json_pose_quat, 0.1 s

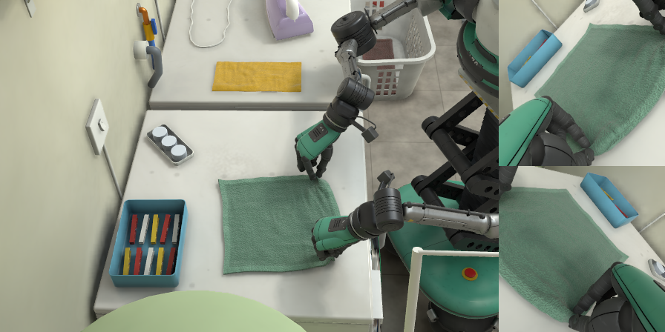R 573 72 22, -1 1 -100, 100 6 -1, 0, tips 16 39 125, 16 54 126, 6 44 70, -10 40 62, -21 39 56. L 624 285 20, 0 1 -100, -81 59 0, 0, tips 16 -39 123, 16 -54 124, 7 -45 62, -10 -43 56, -22 -42 51. Camera 965 990 1166, -17 -65 -74, -95 32 -7
{"right": {"position": [0.573, 0.072, 0.022], "rotation": [0.006, -0.685, -0.729, 0.001], "gripper": 0.000, "thumb": [0.016, 0.039, 0.125], "index": [0.016, 0.054, 0.126], "middle": [0.006, 0.044, 0.070], "ring": [-0.010, 0.040, 0.062], "little": [-0.021, 0.039, 0.056]}, "left": {"position": [0.624, 0.285, 0.020], "rotation": [0.004, -0.452, 0.892, 0.003], "gripper": 0.000, "thumb": [0.016, -0.039, 0.123], "index": [0.016, -0.054, 0.124], "middle": [0.007, -0.045, 0.062], "ring": [-0.010, -0.043, 0.056], "little": [-0.022, -0.042, 0.051]}}

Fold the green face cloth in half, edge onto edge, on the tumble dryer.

{"right": {"position": [0.543, 0.080, 0.027], "rotation": [0.007, -0.685, -0.729, 0.002], "thumb": [0.019, 0.078, 0.105], "index": [0.024, 0.016, 0.104], "middle": [0.006, 0.044, 0.067], "ring": [-0.010, 0.040, 0.059], "little": [-0.020, 0.039, 0.055]}, "left": {"position": [0.596, 0.293, 0.025], "rotation": [0.002, -0.452, 0.892, 0.003], "thumb": [0.019, -0.070, 0.107], "index": [0.023, -0.025, 0.107], "middle": [0.006, -0.045, 0.063], "little": [-0.021, -0.041, 0.052]}}
